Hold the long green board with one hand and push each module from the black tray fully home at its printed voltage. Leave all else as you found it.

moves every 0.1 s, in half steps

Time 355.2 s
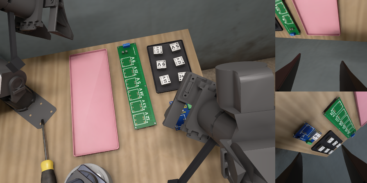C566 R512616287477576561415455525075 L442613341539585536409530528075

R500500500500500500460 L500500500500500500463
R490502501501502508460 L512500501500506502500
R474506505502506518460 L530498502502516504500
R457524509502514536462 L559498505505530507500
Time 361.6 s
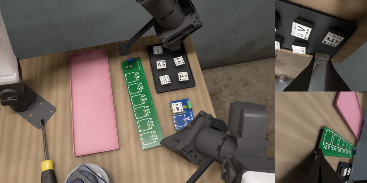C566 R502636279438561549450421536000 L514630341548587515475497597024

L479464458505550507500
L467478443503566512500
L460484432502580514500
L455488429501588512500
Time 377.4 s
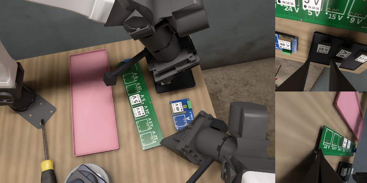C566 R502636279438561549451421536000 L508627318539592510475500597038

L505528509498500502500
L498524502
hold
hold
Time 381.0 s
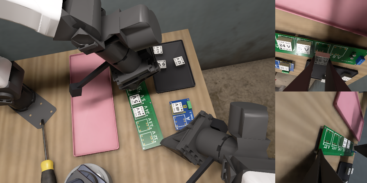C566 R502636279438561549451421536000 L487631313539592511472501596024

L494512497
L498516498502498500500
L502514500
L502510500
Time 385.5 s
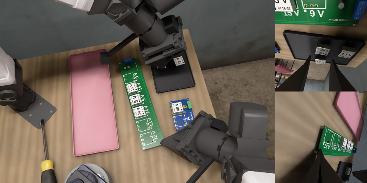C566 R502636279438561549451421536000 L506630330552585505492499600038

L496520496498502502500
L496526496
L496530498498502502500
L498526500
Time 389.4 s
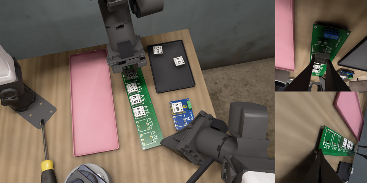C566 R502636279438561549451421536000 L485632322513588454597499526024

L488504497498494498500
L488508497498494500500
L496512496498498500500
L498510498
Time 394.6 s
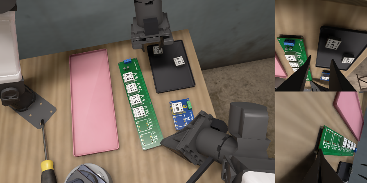C566 R502636279438561549451421536000 L500628338505593463600498508038

L521520528504508504500
L508528513
L499524506
hold
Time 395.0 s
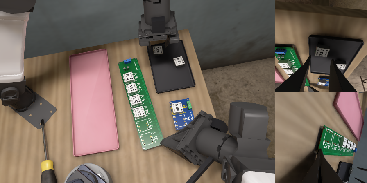C566 R502636278438561549451421536000 L503631341503594465600499505038

hold
hold
L498518498500502504500
L499526494500504504500
L498530498
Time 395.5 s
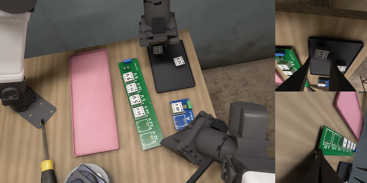C566 R502636278438561549451421536000 L503632341502594465600499504038

L498528498
L498524496
L496520496
hold
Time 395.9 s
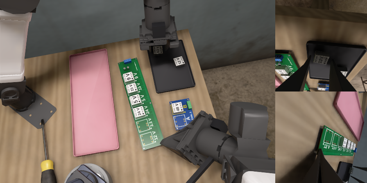C566 R502636278438561549451421536000 L503635341502594465600499504038

hold
hold
L498512498500502504462
hold
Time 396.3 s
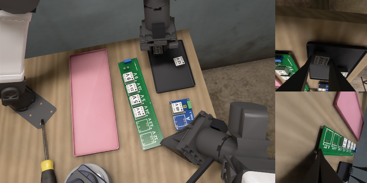C566 R502636278438561549451421536000 L503636341502594465600499504025

L498510500
hold
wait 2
L498478504500500500500
L498452502502498498500
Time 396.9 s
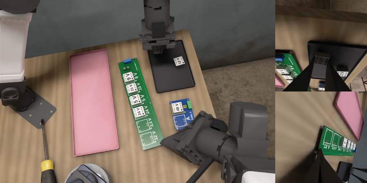C566 R502636278438561549451421536000 L502634341501594465600500504024

L498448482504498498500
L497460460506496497500
L492470430505492495500
L483478409505488495500
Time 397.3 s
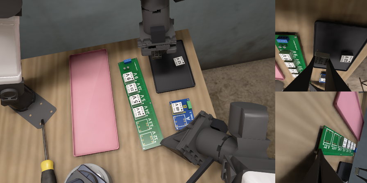C566 R502636278438561549451421536000 L501628331504594467600499508024

L478484396504486498500
L477486386502484498500
L474492380500484496500
L472496378498482496500
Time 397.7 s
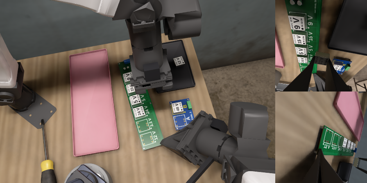C566 R502636278438561549451421536000 L497627309509594468598497518024

L473496388498484496500
L478494400496486496500
L483498421496490496500
L487506441496492498500
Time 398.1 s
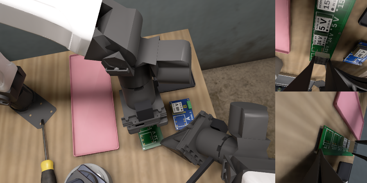C566 R502636278438561549451421536000 L494627290513593466596497527024

L490520467
L495528489500498502500
L498522498
hold
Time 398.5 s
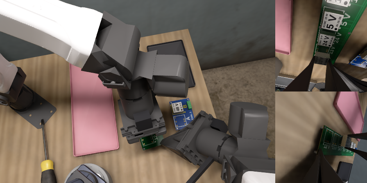C566 R502636278438561549451421536000 L493630287513593465596497528024

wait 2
L496510500
L498514500502498502500
L498520500
L498524500
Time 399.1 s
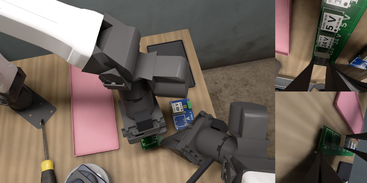C566 R502636278438561549451421536000 L493631287513593465596497528024

L498520500
L498516500
hold
hold
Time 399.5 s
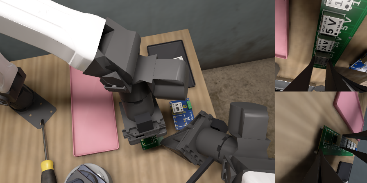C566 R502636278438561549451421536000 L493633287513593465596497528024

hold
L498492500500500500500
L500480498
L499486494
L501498492498500498500
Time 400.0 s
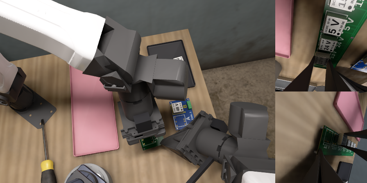C566 R502636278438561549451421536000 L492632287512593466596498528024

L503506494498500498500
L502508496
L498510496
L496512498498500502500
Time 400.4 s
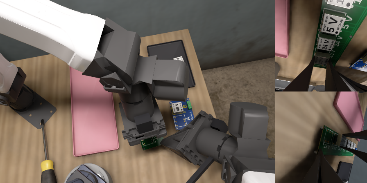C566 R502636278438561549451421536000 L493633287513593465596497528024

hold
hold
L477530509501500512500
L458548519507498521500
L446560522509496527500
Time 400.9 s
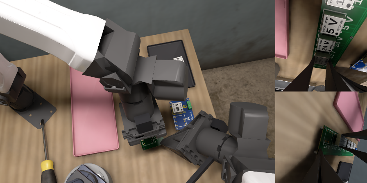C566 R502636278438561549451421536000 L493634287513593465596497529024

L435568528512496533500
L427576529512496537500
L421580531513496541500
L415584534515496543500
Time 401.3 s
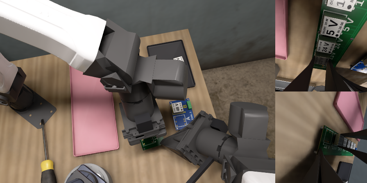C566 R502636278438561549451421536000 L492635287512593464596498529024

L409588535518496546500
L402590538520496548500
L396594540522496550500
L396594540522496552500
L398592540
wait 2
L450550524511498525500
L493512507503500506510
L495508505500500504506
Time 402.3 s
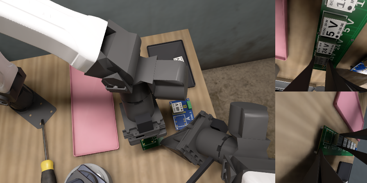C566 R502636278438561549451421536000 L493635287513592464596498528033

L494508503502500504500
hold
hold
hold
L502482504500500500500
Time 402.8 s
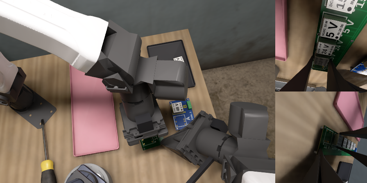C566 R502636278438561549451421536000 L493635287513592464596498528030

L509460509500500498500
L516456518
L520464532498502500508
L528472553496502500500
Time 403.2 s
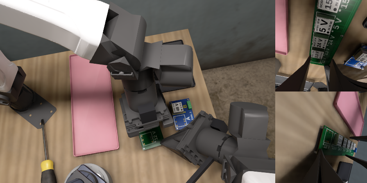C566 R502636278438561549451421536000 L495629292511593464596499528038

L539484572494502501500
L549496589492502501500
L556504596492502501500
L558504598492500501500
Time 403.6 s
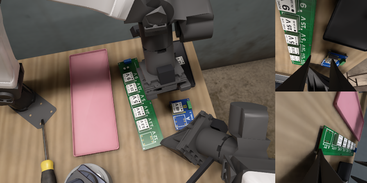C566 R502636278438561549451421536000 L503627307512591460596499527038

L556502596490500499500
L551502591490500497500
L546506581492500497500
L536510568492498499500
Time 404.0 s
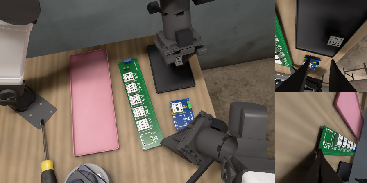C566 R502636278438561549451421536000 L515628326514588455596499527038

L526516549494498499500
L511522529
L504528514496500500500
L500522504
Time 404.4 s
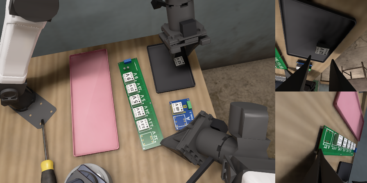C566 R502636278438561549451421536000 L517630332515587454596498527038

hold
hold
hold
L497522494500502502500
L497530492500504504500
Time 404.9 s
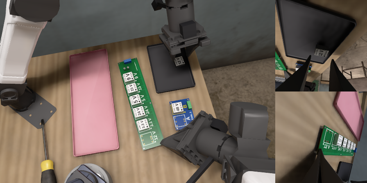C566 R502636278438561549451421536000 L517632331515588454596498527038

L495532495
L498526496500502502500
L500522496
L500518496
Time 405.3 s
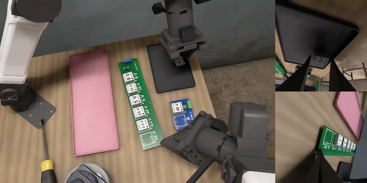C566 R502636278438561549451421536000 L517635331514588454596498526038

hold
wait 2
L496514498500502502462
hold
L498512496
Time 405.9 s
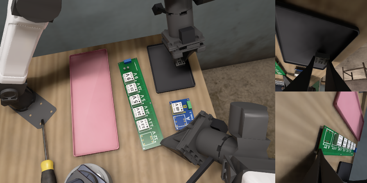C566 R502636278438561549451421536000 L517635331514588454597498526024

hold
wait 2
L500476502500500500500
L500446502502500498500
L496442482
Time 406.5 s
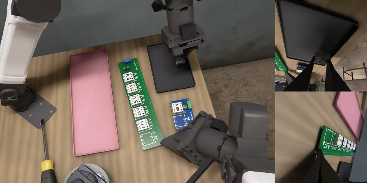C566 R502636278438561549451421536000 L516631331513588454597499526024

L489456461504500498500
L480468432
L469476411504500498500
L458484396504498498500
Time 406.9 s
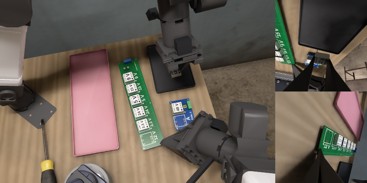C566 R502636278438561549451421536000 L512627317514588455597498526024

L451490389
L444494384500498498500
L444496386500498496500
L445498392498498496500
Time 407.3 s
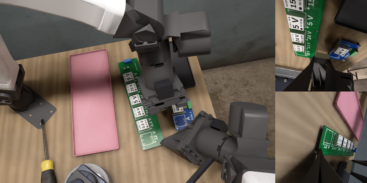C566 R502636278438561549451421536000 L502626294515588455596497527024

L448500401
L459504422498498498500
L471508445498498498500
L486518469500498500500
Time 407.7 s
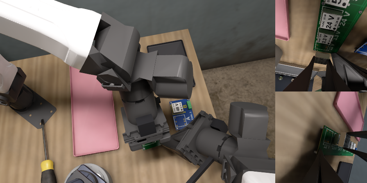C566 R502636278438561549451421536000 L495628279516587453596498528024

L497528488500500502500
L500522498
hold
hold
L498510500
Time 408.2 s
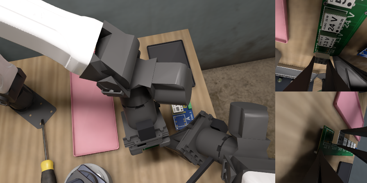C566 R502636278438561549451421536000 L495630279516587453596498528024

hold
L500512504
L501514506498500502500
L501518506
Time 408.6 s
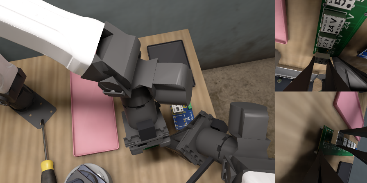C566 R502636278438561549451421536000 L495631279516587453596498528024

L500520502
L498518500
L498516500
hold
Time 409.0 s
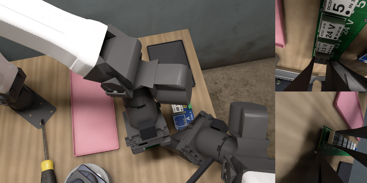C566 R502636278438561549451421536000 L496633280515587453596498528024

L500508500498500500500
hold
hold
L500492500500500500500
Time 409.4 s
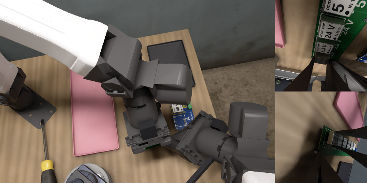C566 R502636278438561549451421536000 L496633279516587453596498528024

L502480498500500498500
L500482496
L499488494
L499498494502500496500
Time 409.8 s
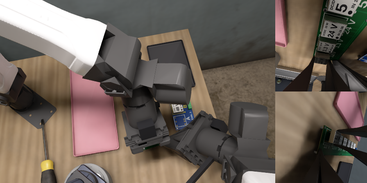C566 R502636278438561549451421536000 L495632279515587453596499528024

L500508496502500500500
L496512500
L496514500
hold
L494512501
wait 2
L473538513506498513500
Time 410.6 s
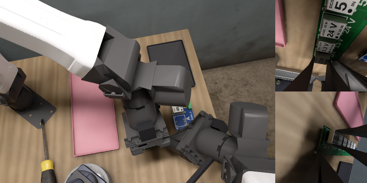C566 R502636278438561549451421536000 L495633279516587453596498528024

L455562525511496525500
L437574532516496532500
L422584537519496540500
L412592541521496544500
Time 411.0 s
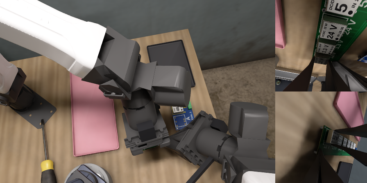C566 R502636278438561549451421536000 L495634279515587453596498529024

L405598545523496546500
L395602551526496549500
L386602556528494553500
L378608561531494557500
L375610563533494561500
L373612565
L373610565
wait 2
L431562530518498530500
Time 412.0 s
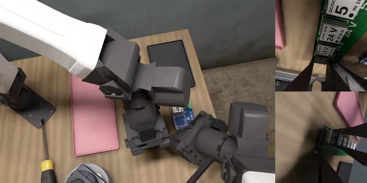C566 R502636278438561549451421536000 L494635279515587453596499528024

L480518502505500505510
L486514498502500504506
L482516502503500506500
hold
L486510502
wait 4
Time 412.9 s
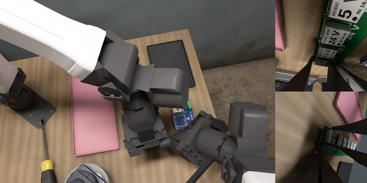C566 R502636278438561549451421536000 L495635278516586452596498528030

R514512480488504487500 L492484503502500502500
R504460500502502496500 L494460503500500496500
R501432506506500499500 L486446504495500489500
R505424511 L480440504489500477500
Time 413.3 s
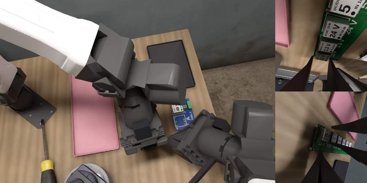C566 R501629278438560550451420536000 L494631279518586452596496529030

R503420508 L467436508485500461500
R503420506502500498540 L457438515482498450500
R504436502502502498540 L448440518482500446500
R502456498502500498540 L448446518482502448525
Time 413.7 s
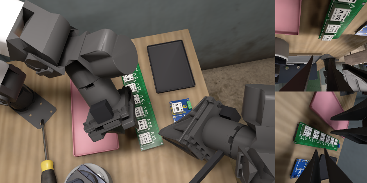C566 R502615279438560550451420535024 L486618282543571444590470532030

R502476498500500498531 L455462515487502457500
L467478512490502469500
L481492506496502482500
hold
